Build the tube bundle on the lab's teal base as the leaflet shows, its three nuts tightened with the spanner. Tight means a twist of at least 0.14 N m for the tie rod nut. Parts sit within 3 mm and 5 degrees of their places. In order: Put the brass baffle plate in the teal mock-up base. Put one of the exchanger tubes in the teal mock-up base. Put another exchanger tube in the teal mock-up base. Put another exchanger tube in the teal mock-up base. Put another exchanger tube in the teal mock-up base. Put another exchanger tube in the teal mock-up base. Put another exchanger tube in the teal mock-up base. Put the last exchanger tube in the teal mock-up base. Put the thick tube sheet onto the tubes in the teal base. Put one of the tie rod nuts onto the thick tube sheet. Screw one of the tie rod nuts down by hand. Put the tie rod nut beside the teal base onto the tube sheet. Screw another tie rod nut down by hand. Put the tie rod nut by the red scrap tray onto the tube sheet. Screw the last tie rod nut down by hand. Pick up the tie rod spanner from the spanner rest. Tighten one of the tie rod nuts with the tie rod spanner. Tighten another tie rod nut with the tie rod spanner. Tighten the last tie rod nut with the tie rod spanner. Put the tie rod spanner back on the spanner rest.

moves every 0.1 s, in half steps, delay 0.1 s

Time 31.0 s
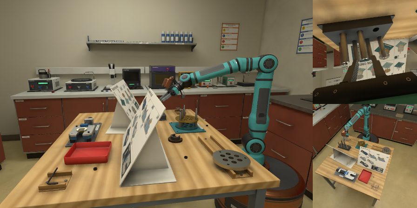C514 R508576586422557476530500405036

hold
hold
hold
hold
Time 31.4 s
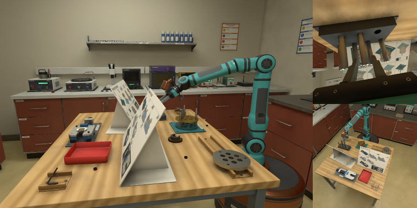C514 R506578586422557476530500404036

R503498499500500500473
hold
hold
hold
R502492501
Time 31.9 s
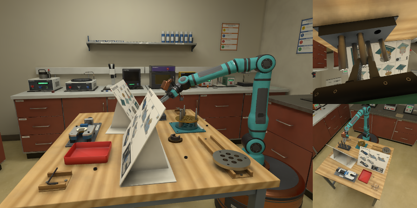C514 R507578586422557476530500404018

R502472501
R500444500
R503410499
R503382499
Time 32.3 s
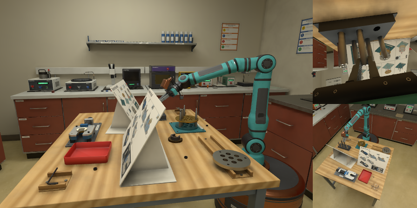C514 R506574586422557476530500404018

R506360495
R508352488500498500500
R521362467500490500500
R535384442501482498500
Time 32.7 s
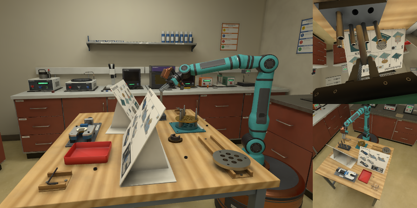C514 R507551584422558475531500405018

R552418410501468498500
R568448386501458496500
R577472369501450498500
R582488359501446498500
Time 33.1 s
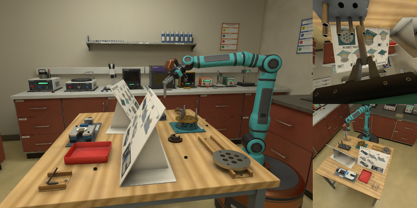C514 R516541569429559462547501412018

R584494357498444499500
R586496356498442499500
R585498361497442500500
R583500366496444502500
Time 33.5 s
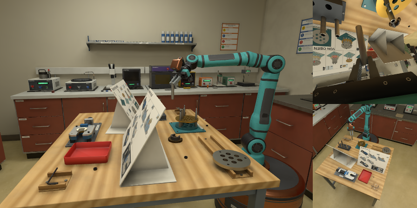C514 R526541550441559446568501426018

R576506378496446501500
R566522397496452501500
R549558425497464502500
R533592452
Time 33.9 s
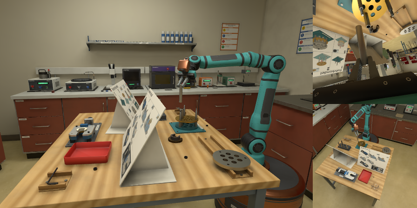C514 R538543531458558430586500449018

R518610475
R510606490
R507576496
R504542500
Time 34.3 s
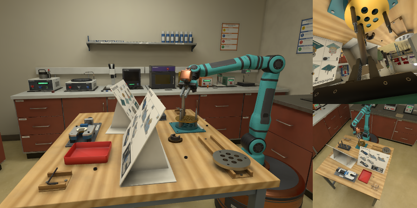C514 R540558528461557428588501452018

hold
hold
hold
hold
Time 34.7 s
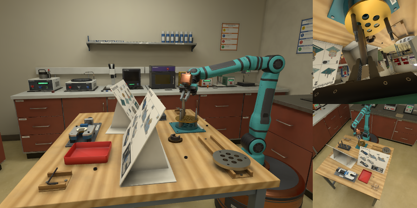C514 R540561528461557428588500453018

R503506501
R503516501
R503530501
R500542500
R502556499
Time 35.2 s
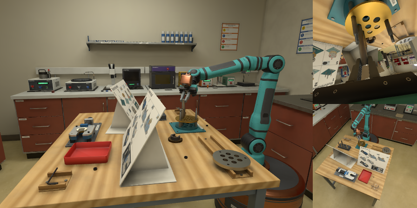C514 R540564528461557428588501452018

R502564499
R503560501499500498500
R503546501
R503530501
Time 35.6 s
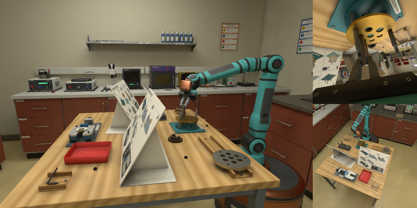C514 R540574528461557428588500452018

hold
R503504501
hold
hold
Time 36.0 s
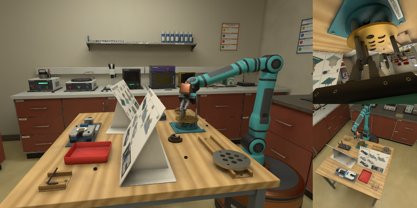C514 R540577528461557428588500453018

R503498501500500500510
R503498501500500500505
R503494501
R506476508
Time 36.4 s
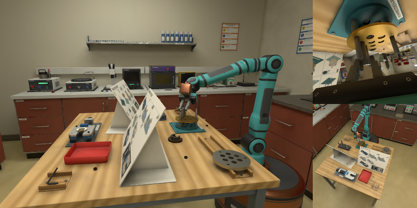C514 R540577528461557428588500453023

R509454516
R510430527
R505422534502502499500
R492440536509516488500
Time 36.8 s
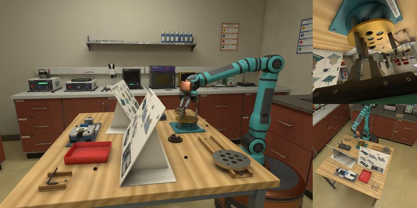C514 R541572529461557428588500453023

R478468539519532476503
R463490541526548469500
R453502545531558469500
R444504549530564474500
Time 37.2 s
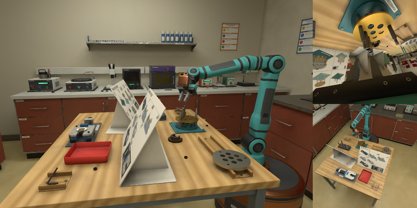C514 R538565535459566437582496442026

R441504551529570481503
R437504553526572489500
R436504554523574498500
R435500555518576505500
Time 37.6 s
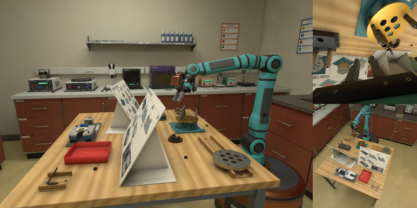C514 R530567543451580464557497418029

R433500554516576513504
R430498555510574522500
R428496555507572530500
R427494556502568537500
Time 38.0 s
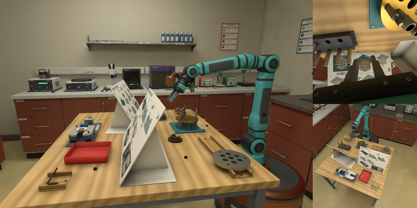C514 R518567552438579495516507401033

R425494556497564542503
R427502551493554544500
R433512545491544541500
R440534533493528531500
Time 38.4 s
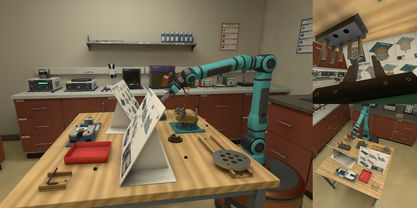C514 R508567560427567515485506401036

R446552526
R453556518
R464544514
R477528508
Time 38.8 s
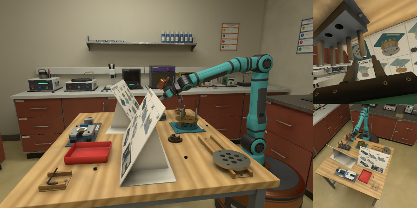C514 R498574564421558523472500404036

hold
hold
hold
hold
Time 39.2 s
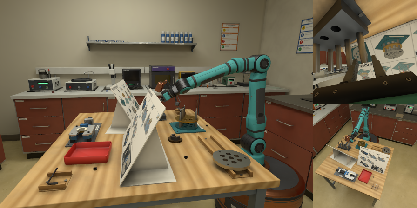C514 R496577565421557523472500404036

hold
R502500501
R503500503
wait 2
R502498501500500500473
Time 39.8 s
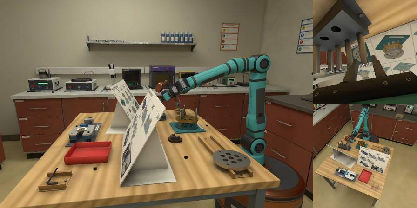C514 R496577565421557523472500404036

hold
hold
hold
R501494502
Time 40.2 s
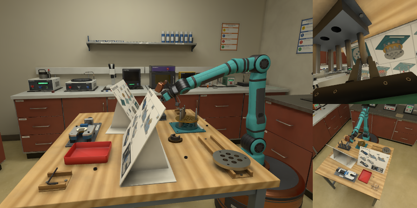C514 R496577565421557523472500404018

R501472502
R501446502
R502412501
R504386501
R506364498
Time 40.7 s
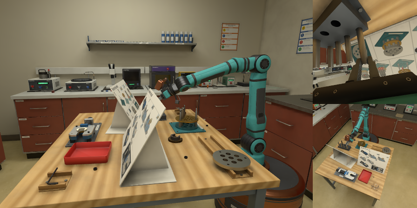C514 R496570566421557523472500404018

R510354493
R526358474500498500500
R546376451499498498500
R570410426
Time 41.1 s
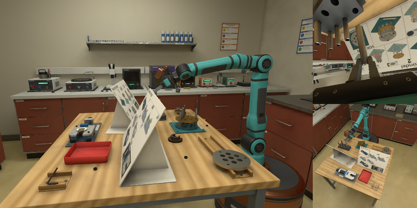C514 R497551565421558523473500404018

R591442408
R602470395
R606486390499498498500
R608494387
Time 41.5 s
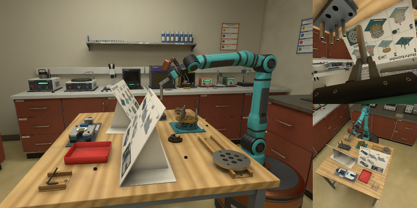C514 R508540552422558522473501404018

R607498385499496498500
R610498385498494501500
R608500386499494502500
R604508392499492502500
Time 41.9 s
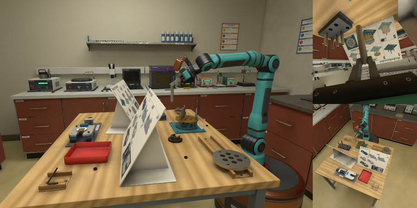C514 R524540535422558521474501403018

R595524402
R570560425500494502500
R546594452
R523610476
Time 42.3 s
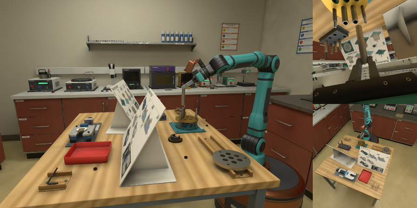C514 R540544518420557518478500402018

R510606492
R506574499
hold
hold
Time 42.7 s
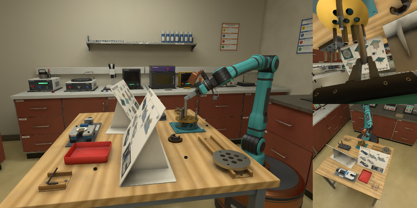C514 R541559516420557518478501402018

hold
hold
hold
R502506502
R504516501
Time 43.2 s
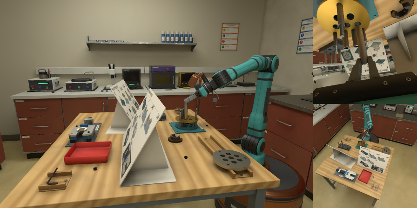C514 R541561516420557518479500402018

R504530501
R504542501
R502556502
R502564502
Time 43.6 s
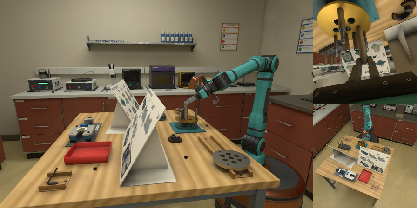C514 R542566516420557518479500402018

R502560502
R502548502
hold
R502514502
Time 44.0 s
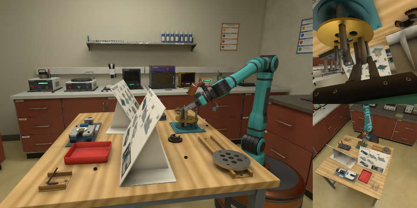C514 R542574516420557518479500402018

hold
hold
hold
hold
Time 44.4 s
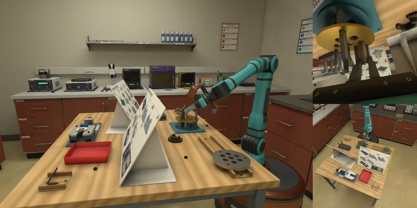C514 R542576516420557518479500402018

R502496502500500500510
R502496502500500500505
hold
hold
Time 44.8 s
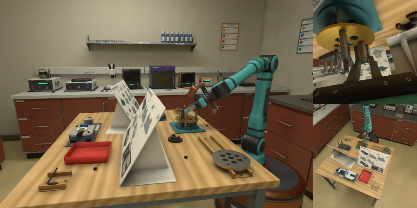C514 R542576516420557518479500402023

R506486501
R516464497
R522440499
R528422504
R515426530497500497503
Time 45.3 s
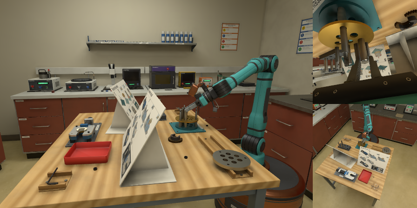C514 R543572516420557518479501402023

R492448567498500492500
R467474603497498488500
R454488627497498488500
R448496638496498491500
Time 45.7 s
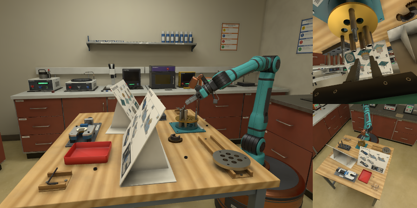C514 R543564523422560517479500402026

R446496642496498493500
R444498644497500496504
R443498644498500498500
R443498644
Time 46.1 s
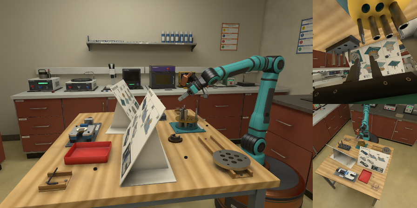C514 R533563547425564515480499402030

R441498644500500502500
R441496646501500504504
R441496646502500508500
R441496646502500510500
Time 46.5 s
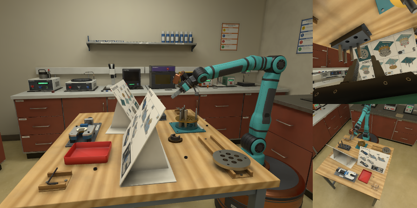C514 R525564565425564514481498402034

R440496646504500511500
R443508637504500511500
R447528620506502509500
R452550592505502507503
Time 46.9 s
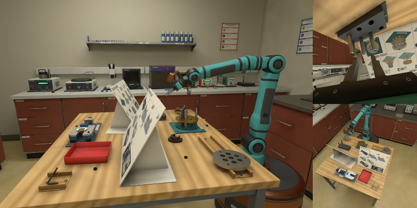C514 R516563587422561514481498402034

R454572559
R455574533
R461562518
R471540510500500502500
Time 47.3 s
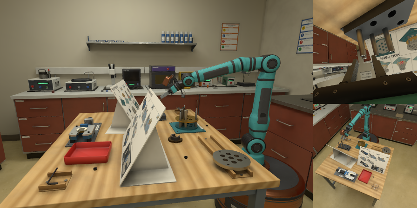C514 R509572598420558516481500402037

R483522505
hold
hold
hold
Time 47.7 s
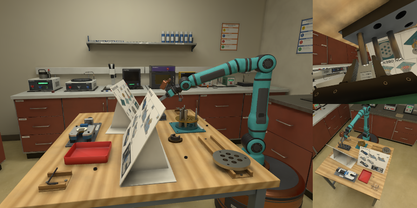C514 R505578600420558516481500402037

R502498500
hold
R502498500500500500472
hold
hold
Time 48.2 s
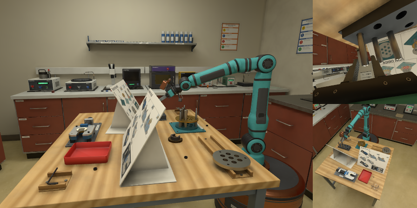C514 R505578600420558516481500402022

hold
R502484500
R502460500
R502426500
R502394500
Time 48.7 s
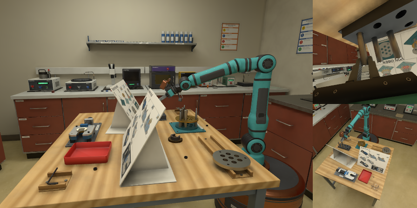C514 R504576600420558516481500402018

R504372497
R505354493
R514356477500498502500
R527368452500494500500
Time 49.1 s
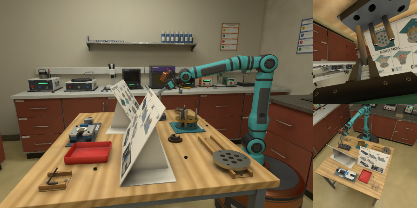C514 R505557599420558516481500402018

R544398422500490500500
R560430393500486500500
R570462374500482500500
R576482363500480500500
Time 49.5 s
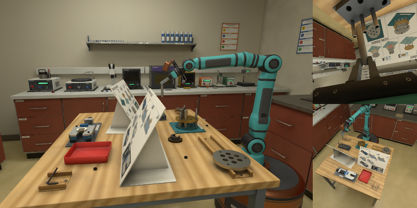C514 R511542588419558512486500401018

R578492359500478500500
R579496357498478500500
R581498355498476500500
R581498354498476500500
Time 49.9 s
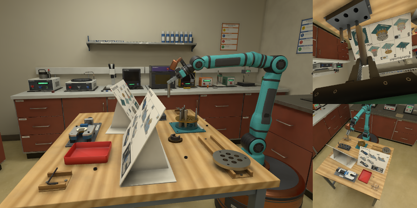C514 R521541569418558505495501400018

R581498354498474500500
R581500355500474500500
R580500353500472500500
R581500353500472500500
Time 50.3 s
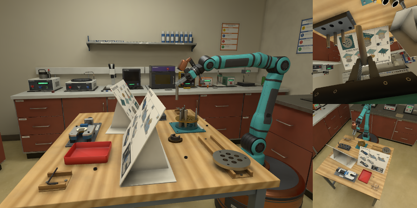C514 R534541545418557493509500400018

R577506359498472500500
R573514371498474500500
R559538395498478500500
R542576427
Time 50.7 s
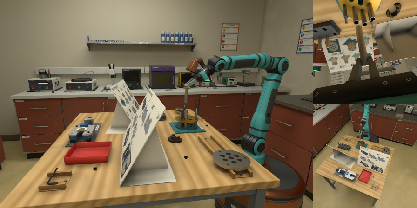C514 R544541526420557483521501402018

R524606459
R511614480
R506594491
R505558497
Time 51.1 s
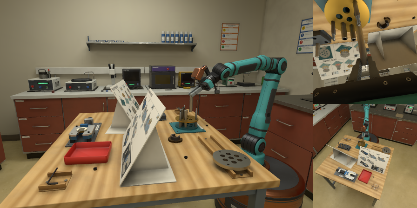C514 R549554517421557479526500403018

hold
hold
hold
hold
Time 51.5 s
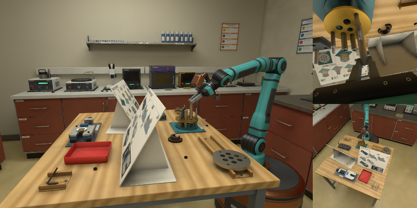C514 R549562516421557478527500404018

R502506501
R501516502
R501530502
R502544501
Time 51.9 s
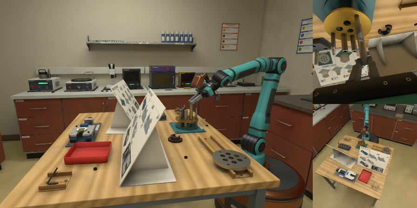C514 R549564517421557478527500404018

R502556501
R502566501
R502560501
R504548501
